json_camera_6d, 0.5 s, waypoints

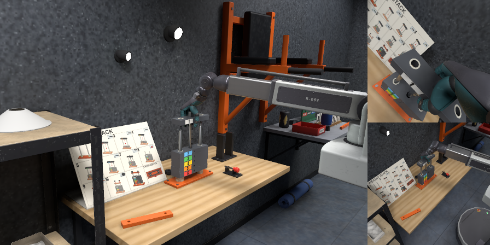R 28 8 1436, 9 97 22, -82 -5 57, 34, tips 18 16 122, 21 70 123, 4 59 122, -12 62 120, -28 93 103. Base. Camera 586, 2 -98 -21
{"arm": {"position": [0.028, 0.008, 1.436], "rotation": [-0.567, 0.229, -0.792, -0.819, -0.049, 0.572], "gripper": 0.034, "thumb": [0.018, 0.016, 0.122], "index": [0.021, 0.070, 0.123], "middle": [0.004, 0.059, 0.122], "ring": [-0.012, 0.062, 0.120], "little": [-0.028, 0.093, 0.103]}, "base": [0.000, 0.000, 0.000]}

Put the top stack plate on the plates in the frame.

{"arm": {"position": [0.028, 0.031, 1.441], "rotation": [-0.567, 0.229, -0.791, -0.818, -0.047, 0.573], "gripper": 0.018, "thumb": [0.018, 0.043, 0.115], "index": [0.021, 0.053, 0.119], "middle": [0.005, 0.050, 0.119], "ring": [-0.012, 0.058, 0.118], "little": [-0.028, 0.093, 0.103]}, "base": [0.000, 0.000, 0.000]}
